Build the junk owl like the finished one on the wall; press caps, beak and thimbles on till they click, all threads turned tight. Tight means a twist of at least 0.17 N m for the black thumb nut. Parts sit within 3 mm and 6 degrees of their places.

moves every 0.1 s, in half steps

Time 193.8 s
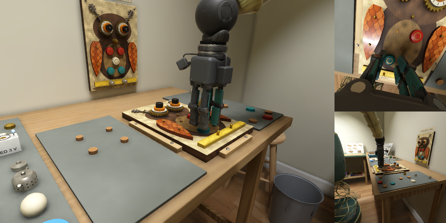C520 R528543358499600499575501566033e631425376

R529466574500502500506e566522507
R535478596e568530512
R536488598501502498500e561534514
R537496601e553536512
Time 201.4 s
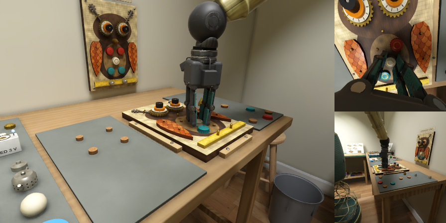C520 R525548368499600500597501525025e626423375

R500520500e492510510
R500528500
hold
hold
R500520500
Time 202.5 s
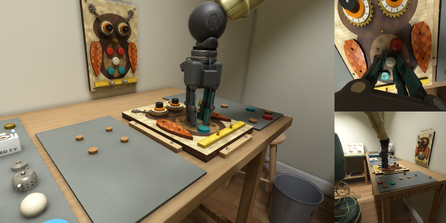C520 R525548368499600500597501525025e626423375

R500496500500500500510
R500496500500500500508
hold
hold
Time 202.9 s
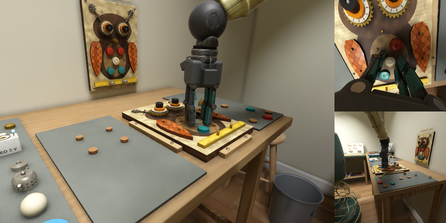C520 R525547368499600500597501525033e626423375

hold
hold
R501480498500498500500
R508462501500496500500e530498495
R539456515500486500500e571510500
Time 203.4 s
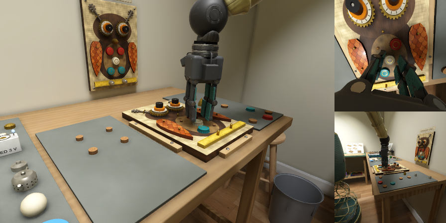C520 R526543368499600500596501526033e629423375

R573462529500476500506e606526503
R593476537500470500500e625540504
R601492538501468498500e627552505
R603500539501468498500e627562501
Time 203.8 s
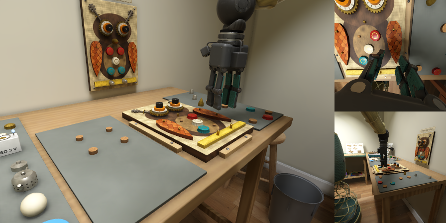C520 R544537376499600500589501546039e655431375

R603502539499470497500e626570496
R605500539499470497500e624580491
R599500539501470498500e619586487
R579502529501476498500e591574487
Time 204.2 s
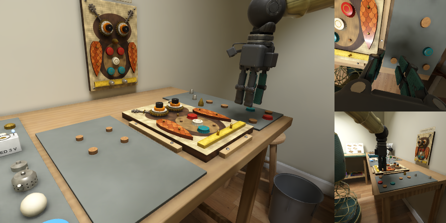C520 R564537383498600499578502562039e684449374

R558502521501482498500e560558489
R546502518501484496500e550554492
R545502518501486496500e552588504
R546504518501486498500e553628512
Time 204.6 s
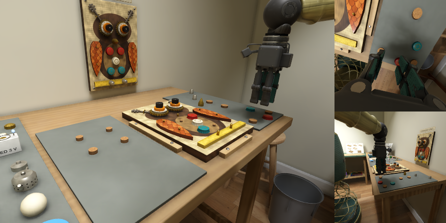C520 R578538389499600500568501574039e697466372

R546510518501486498500e548636510
R533512513501490498500e530602505
R519510507501494498500e514562503
R507506503501496498500e506532502
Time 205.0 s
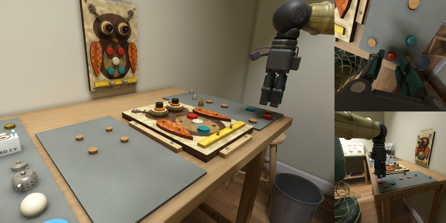C520 R586540392498600499562501579039e705490374

R503506499e499516502
Re499512502
hold
hold
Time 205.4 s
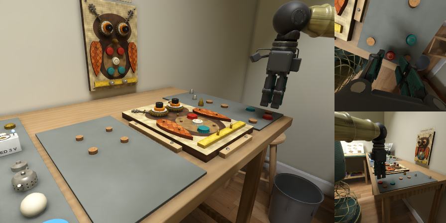C520 R586541392499600500561501579039e705493374

hold
hold
hold
R498514499500498500500e497510503
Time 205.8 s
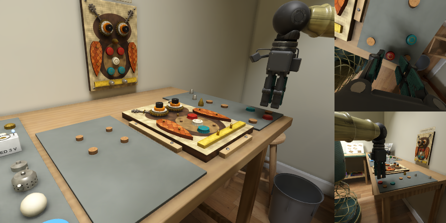C520 R586541392499600500561501579039e705492374

R496528499e498524506
R498540499e500530504
R500542500e501530503
R500532500e502520501
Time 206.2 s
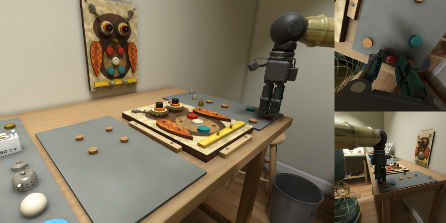C520 R586548392499600500560501580039e705498375

R498518499e502512501
R498506499e502510501
hold
R501500498
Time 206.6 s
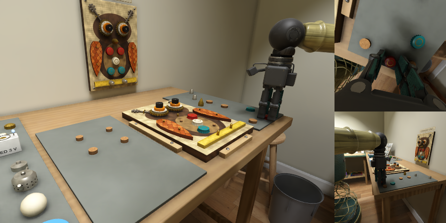C520 R586551392499600500560501580039e705500375

R499500497500500500475
hold
hold
R500498500
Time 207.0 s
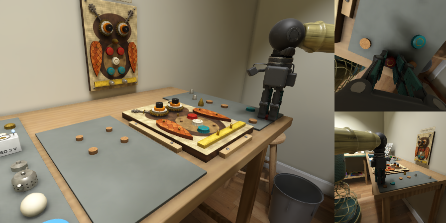C520 R586551392499600500560501580025e705500375

hold
hold
hold
R498482499
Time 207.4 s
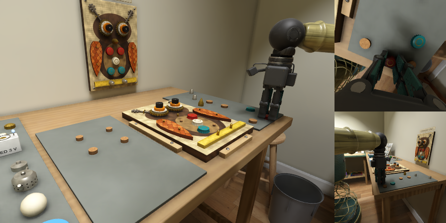C520 R586551392499600499560501580025e705500375

R491464496e489484506
R460454486
R428456476
R406466471
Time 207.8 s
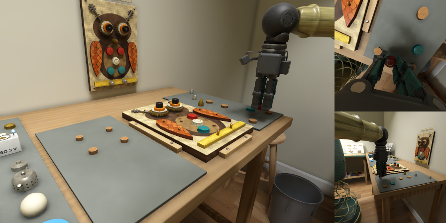C520 R575542389500600500560500580025e698486379

R399482468e401384534
R397492468e395402532
R396498470e392414528
R396500470501498503500e387424524
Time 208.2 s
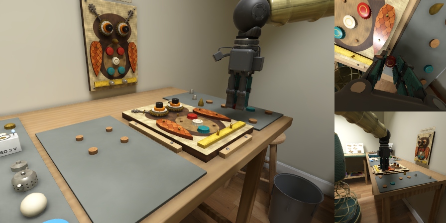C520 R556540383500600500560500580025e674462386

R395498467e385432519
R395498467e384444516
R398500470e385456513
R401504472e389464508
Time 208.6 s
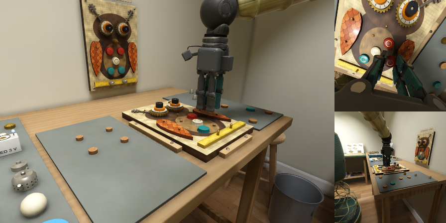C520 R531540376500600500559500580025e648449390

R408506472
R425506477e414468494
R446506483e438474493
R467508491
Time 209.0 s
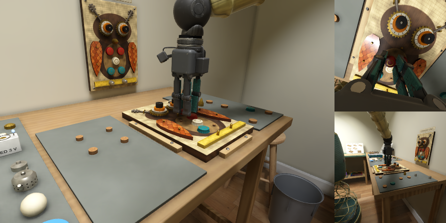C520 R516542371500600500559500580025e629442389

R481510494
R493508497
R496504499
hold
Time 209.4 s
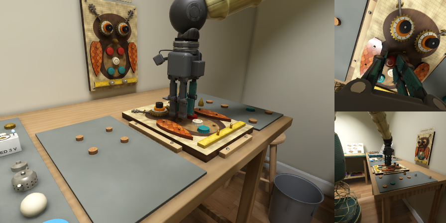C520 R514543371499600500559501580025e625442389

hold
hold
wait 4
R500506500
R500512500
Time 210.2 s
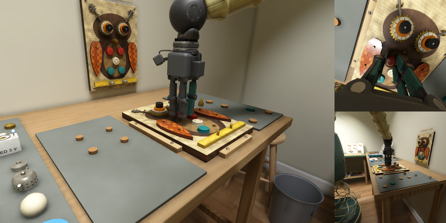C520 R514544371499600500559501580025e625442389

R500514500
R500512500
R501512498
R501512498
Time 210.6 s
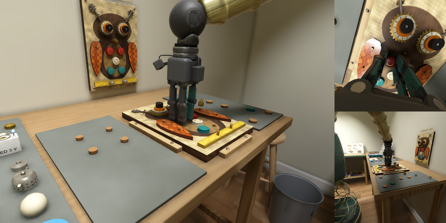C520 R514547371499600500559501580025e624443390

R500514500
R500518500
R500522500e495514507
R501528498
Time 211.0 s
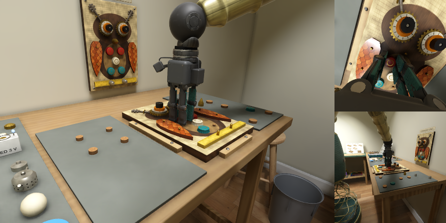C520 R514548371499600500559500580025e624443390

R500530500
hold
hold
R500520500
R501510498
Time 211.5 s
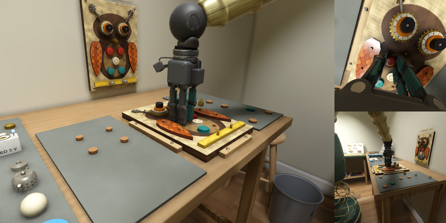C520 R514548371499600500559500580025e624444390

R501502498
R501496498
hold
hold
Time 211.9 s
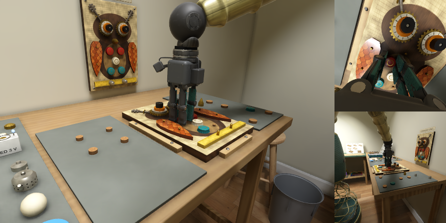C520 R514548371499600500559501581025e624443390

R499496497500500500510
R499496497500500500507
hold
R500498500
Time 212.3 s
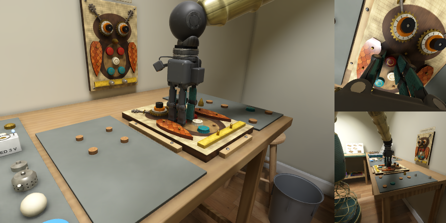C520 R514547371499600500559500581032e624443390

hold
hold
hold
R500484500
R502468505e516496498
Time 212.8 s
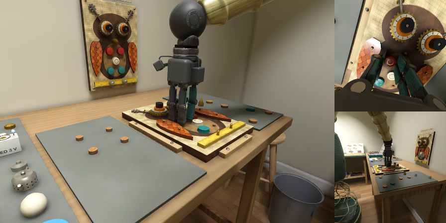C520 R514546371499600500559501580032e625442390

R512456529500502500500e530502499
R524458555500504500496e548506499
R533472573498504499500e553514502
R538488584500504500500e552522505
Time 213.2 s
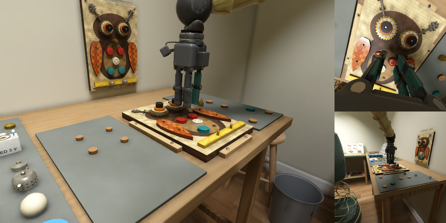C520 R519538381499600499561501579028e634444390

R539496591500506500500e549526507
R539500591501506498500e545526507
R538500588501506498500e538524507
R539500586e535522505
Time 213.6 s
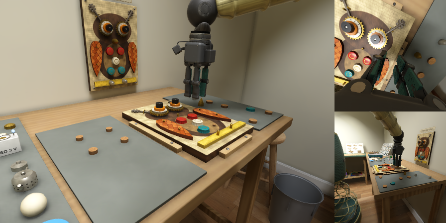C520 R528537401499600499564501577028e644450391

R537502581502504501500e531522504
R532504571502504501500e525520503
R524506555503504499500e514514503
R514508536
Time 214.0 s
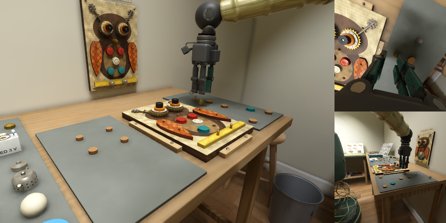C520 R535538417499600499566501575028e650454392

R507508520
R504508512
R502506505500502500500
R500504500
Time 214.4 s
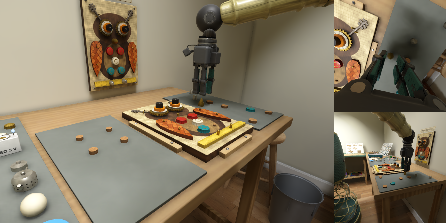C520 R536540420499600499567501574028e650455392

R498502499
hold
hold
R501500498
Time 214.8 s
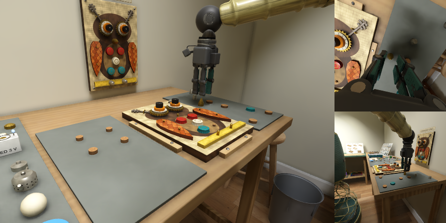C520 R536540421499600499567501574028e650455392

hold
hold
hold
R500512500
R501528498
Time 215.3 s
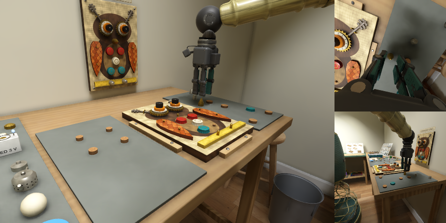C520 R536541420499600500567501574028e650456393

R501540498
R500542500e496518509
R500532500
R500520500
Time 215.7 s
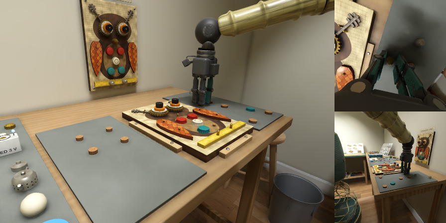C520 R536550420499600499567501574028e649459394

hold
R499500497
R499498497502500501471
hold
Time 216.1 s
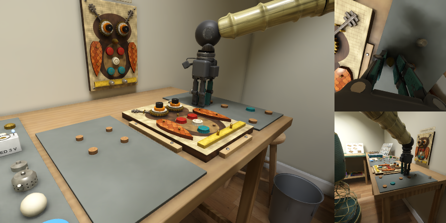C520 R536551420499600500567501574028e649459394

hold
hold
R500500500
hold
hold
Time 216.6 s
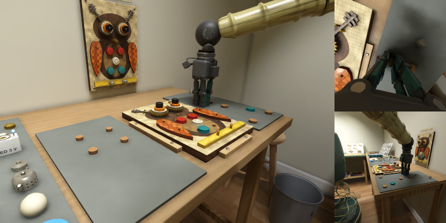C520 R536551420499600500567501574017e649459394

R501482498
R499462497501502498500
R492438488501512498500e500476489
R482428474500526500500e495470485
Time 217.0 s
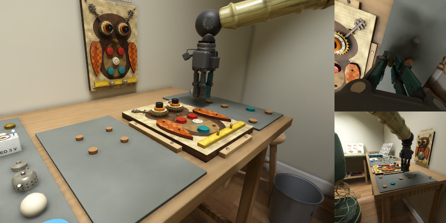C520 R535541419499600500572500569017e650456393

R470446451500536500500e482462484
R458472432498540499500e464458488
R451490423498540499500e455458489
R450496420500540500500e451462489
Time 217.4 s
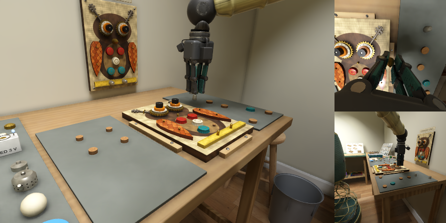C520 R526536404500600500589500545017e643447390

R452498421500540500500e449462486
R452500421499540502500e448462486
R453502423499540502500e446462483
R457506429499536502500e446466483
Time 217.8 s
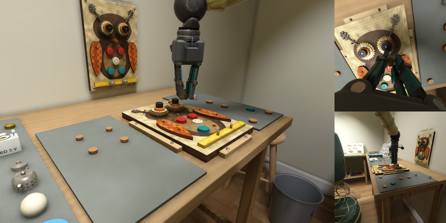C520 R517536389500600501598500520017e631438386

R469518449497530501500e457480489
R483528472497522501500e468494498
R494528489500514500500e482502502
R497520497500508500500
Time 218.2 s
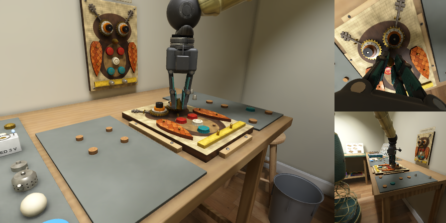C520 R513542381500600500600500501017e623435385

R499510497500506500500
R500504500
R500502500
hold
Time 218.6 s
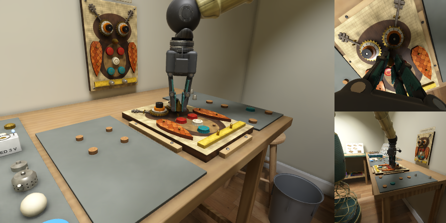C520 R512543381500600500600500499017e622436385

hold
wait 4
R500506500
R498512499
R498514499
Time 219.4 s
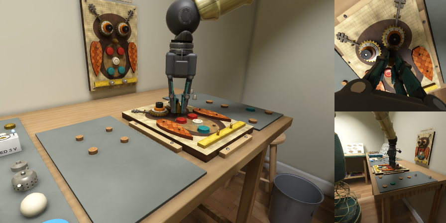C520 R512544381500600500600500500017e622436385

R501512498
R501512498
R500514500499500502500
R500516500
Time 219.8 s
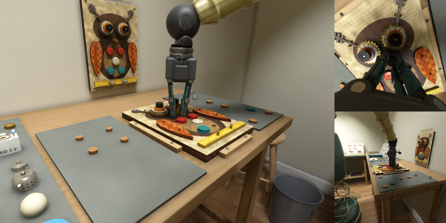C520 R512547381499600499600501500017e621437386

R501516498
R501520498
R500524500e494512509
R500526500e494514509
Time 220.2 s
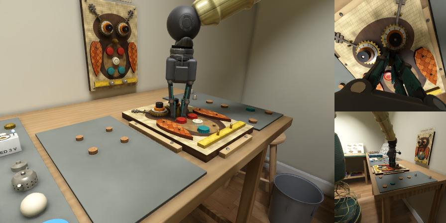C520 R512548381499600500600501500017e621437386

Re493510506
hold
hold
R500516500
R500508500
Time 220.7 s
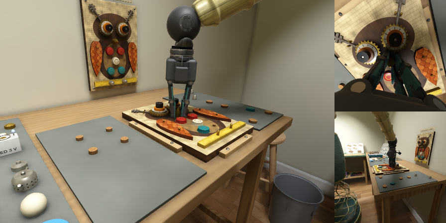C520 R512548381499600500600501499017e621437386

R501502498
R501496498
R501494498
hold
hold
